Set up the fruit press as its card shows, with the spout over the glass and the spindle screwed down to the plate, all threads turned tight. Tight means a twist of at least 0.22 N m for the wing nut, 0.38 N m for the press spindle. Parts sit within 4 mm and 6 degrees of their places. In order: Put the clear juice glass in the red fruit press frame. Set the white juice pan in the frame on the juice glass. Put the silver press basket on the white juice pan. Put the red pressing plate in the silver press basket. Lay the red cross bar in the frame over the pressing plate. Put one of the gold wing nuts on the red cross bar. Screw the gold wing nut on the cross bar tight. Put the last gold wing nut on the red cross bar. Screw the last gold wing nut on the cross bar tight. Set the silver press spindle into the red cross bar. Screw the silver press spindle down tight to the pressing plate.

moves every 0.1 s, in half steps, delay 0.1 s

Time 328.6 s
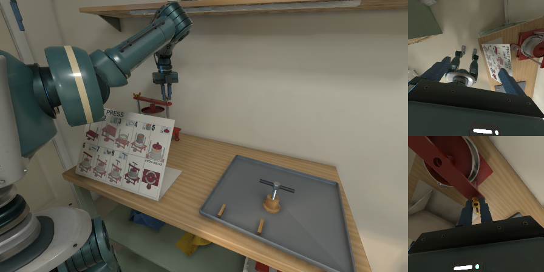C527 R453567480500600501586500550017e477490411 L342495412501600501581499559110e331465342

R500510500
hold
hold
hold
R499504498500546500500
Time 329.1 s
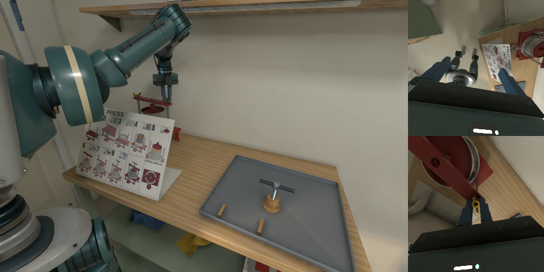C527 R453568480500600501586500550017e477490412 L342495412501600501581499559110e331465342

R499502498500592500500
R499502498500614500500
R499502498498616501500
R499502498498616501500
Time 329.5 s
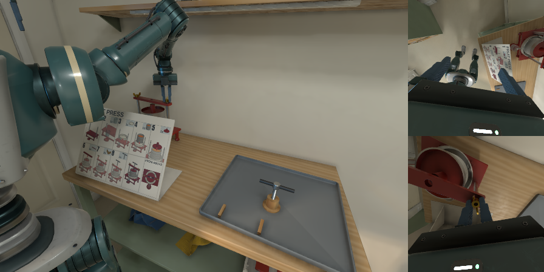C527 R453568480500600501599500489017e472485412 L342495412501600501581499559110e331465342

R499502498500614500500e456468506
R499502498500614500500
R499502498500608500529
R499502498500568500500
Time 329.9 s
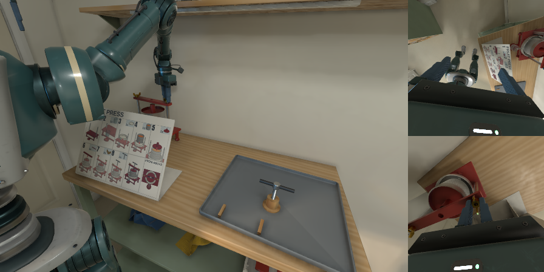C527 R453568480500600501559501419017e463479413 L342495412500600501581499559110e331465342

R500502500500526500500
hold
hold
hold
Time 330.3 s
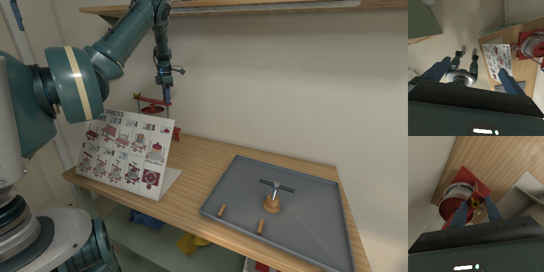C527 R452568480500600501541501409046e461478414 L342495412500600501581499559110e331465342

R498498501
R492486510
R484478518500498500500e497506507
R470482516500492500500e503508508
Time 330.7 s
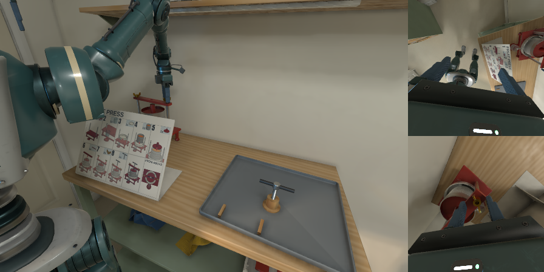C527 R451566482500600501542501409046e461479414 L342495412501600501581499559110e331465342

R460496505500486500500e498506508
R463500506500484500500
R471500515500482500500
R489498527500482500500
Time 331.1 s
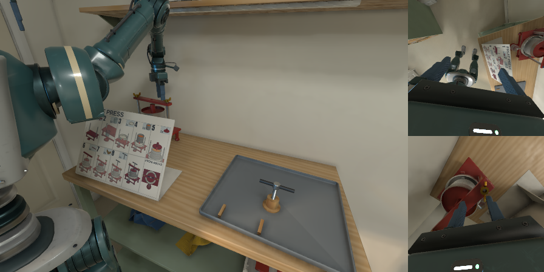C527 R444565484500600501551500414046e460480417 L342495412500600501581499559110e331465342

R504500531500482500500
R522502529501482502500
R533502524501482502500
R541502513502484499500
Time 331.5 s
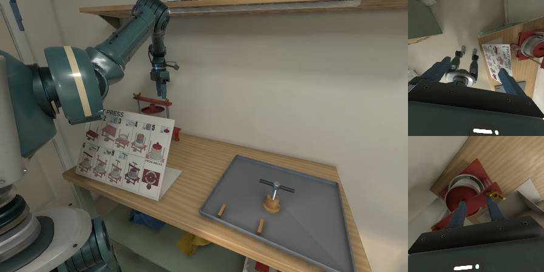C527 R447565489499600501562501422046e461484420 L342495412501600501581499559110e331465342

R537502501500482500500
R527500486500482500500
R516500474500482500500
R500500464500482500500
